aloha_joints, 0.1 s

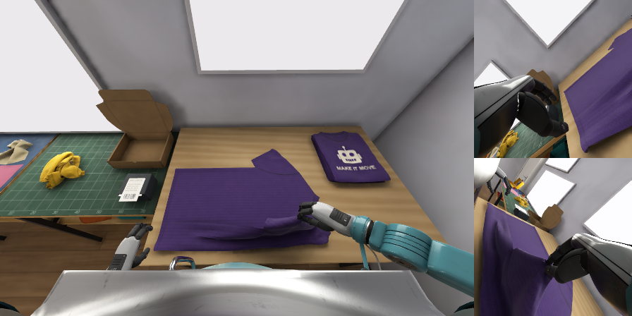R joints -39 71 -9 135 26 -10 15, 275 -214 177, 24 26 -93, 64 68 36, 0, tips 17 44 122, 22 56 125, 5 53 124. L joints -58 10 8 125 4 3 10, 223 296 113, 50 0 -87, -87 -1 -50, 52, tips 15 -14 124, 21 -80 125, 4 -80 125. Torso joints 400. Base. Head 0 52. Camera 115 0 690, 62 0 -79, 0 -100 0
[-1.014, 0.179, 0.148, 2.186, 0.067, 0.047, 0.171, 0.54, 0.015, -0.014, 0.124, 0.021, -0.080, 0.125, 0.004, -0.080, 0.125, -0.677, 1.245, -0.150, 2.360, 0.456, -0.180, 0.261, 0.00, 0.017, 0.044, 0.122, 0.022, 0.056, 0.125, 0.005, 0.053, 0.124, 0.400, 0.000, 0.000, 0.000, 0.000, 0.908]

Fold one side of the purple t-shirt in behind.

[-1.013, 0.179, 0.148, 2.187, 0.067, 0.045, 0.170, 0.54, 0.015, -0.014, 0.124, 0.021, -0.080, 0.125, 0.004, -0.080, 0.125, -0.950, 1.308, 0.051, 2.369, 0.430, 0.002, 0.254, 0.00, 0.020, 0.076, 0.103, 0.019, 0.031, 0.112, 0.005, 0.044, 0.118, 0.400, 0.000, 0.000, 0.000, 0.000, 0.908]
